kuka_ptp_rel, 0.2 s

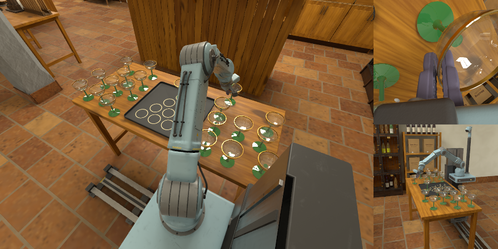R joints 67 54 -23 78 -3 38 -64, 125 -671 98, -19 -34 -92, -46 -80 39, 7. Torso joints 462. Base. Camera -23 116 705, 31 -56 -76, -88 -48 0

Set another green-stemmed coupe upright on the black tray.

PTP_REL {A1 -3.66, A2 -3.06, A3 -1.43, A4 3.05, A5 -0.85, A6 0.96, A7 1.86}
GRIP(0.0)
